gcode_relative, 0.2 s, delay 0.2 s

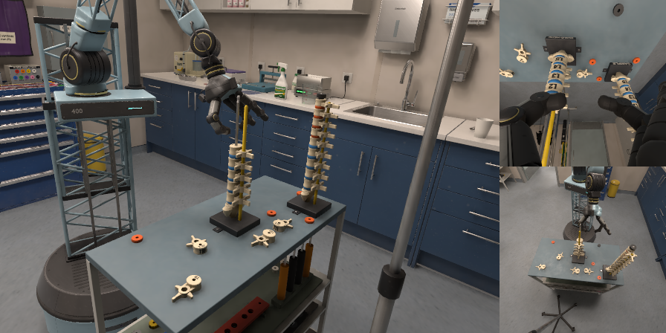R 622 354 275, 40 20 -89, -34 94 6, 48, tips 0 -37 158, 30 122 159, 0 34 160, -30 122 159. Camera 1521 -141 557, -79 49 -36, 50 86 6

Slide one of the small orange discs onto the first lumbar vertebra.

G91 G1 X8.5 Y24.8 Z-12.7 A-4.1 B8.3 C0.4 S47.5
M100 (index) 0.0 1.3 -1.2
